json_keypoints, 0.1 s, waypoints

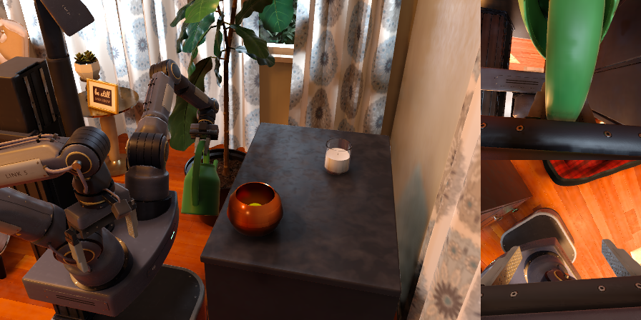R 219 -309 887, 0 0 -100, -42 -91 0, 110. L 117 522 599, 11 -88 -45, 99 12 0, 26. Camera 633 -862 1494, -21 82 -54, 97 24 -1
{"right": {"points": [219.0, -309.1, 1006.9, 246.4, -250.4, 886.8, 191.4, -368.2, 887.0]}, "left": {"points": [104.0, 628.0, 653.2, 140.0, 524.8, 598.7, 94.4, 519.2, 598.5]}}

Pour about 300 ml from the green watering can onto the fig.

{"right": {"points": [219.0, -310.0, 1006.9, 246.0, -250.3, 887.2, 191.8, -368.5, 886.6]}, "left": {"points": [103.6, 628.8, 654.1, 126.8, 523.2, 601.1, 107.0, 520.7, 601.1]}}
